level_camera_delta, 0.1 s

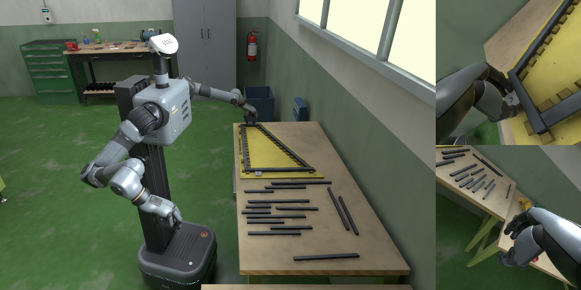R -199 732 714, 5 100 0, 99 -5 -14, 41, tips 17 18 124, 26 76 125, 6 76 125, -13 41 66. L 197 876 1794, 1 100 0, -100 1 4, 28, tips 16 -23 124, 25 -67 125, 6 -67 125, -13 -42 57. Base. Camera 909, -2 51 86, 100 4 0

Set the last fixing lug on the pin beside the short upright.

R500500500500500500501t500500499i500501500r500500500 L500504500500500500486t501489498i500504498m500505499r500501500 B500500500
